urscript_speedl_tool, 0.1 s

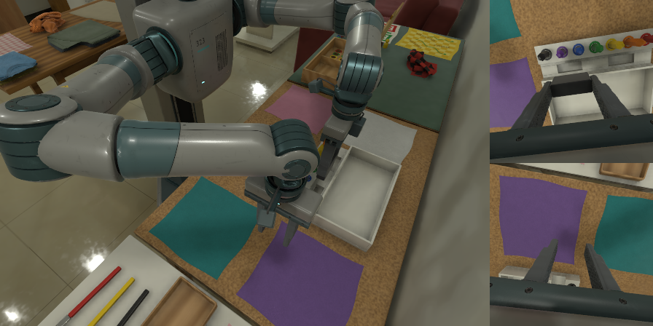R 67 543 273, 0 100 0, -84 0 54, 50. L 221 543 475, 0 100 0, 55 0 83, 69. Base. Camera 711, 0 76 66, 100 0 0

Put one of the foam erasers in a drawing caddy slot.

speedl(in_tool([0.000, 0.000, 0.000, 0.00, 0.00, 0.00]), a=5) # right
rq_move(156) # right
speedl(in_tool([-0.002, -0.005, 0.076, 0.00, 0.00, 0.00]), a=5) # left
rq_move(124) # left
set_base([0.000, 0.000, 0.00])
